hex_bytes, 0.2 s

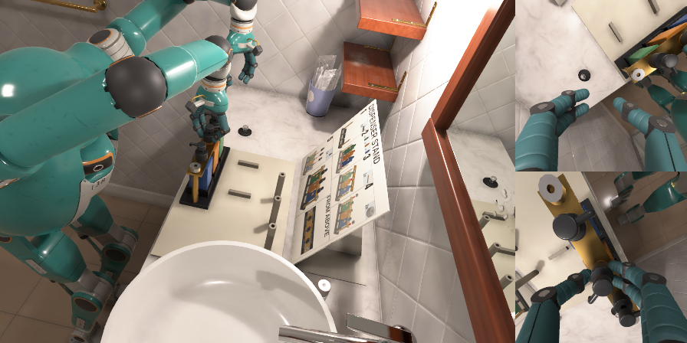R -54 613 792, -3 100 1, -80 -3 59, 22, tips 0 -21 145, 12 18 146, -12 19 146. L 6 547 982, 1 100 -1, -77 0 -64, 34, tips 0 26 145, 12 -25 147, -12 -25 146. Base. Camera 773, 8 68 73, 99 -12 0

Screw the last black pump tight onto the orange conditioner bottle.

7FD8008027DF7DECA1F218007CD81980082880C80083480D800800800800800800BB7800800800800800800800800800800800800
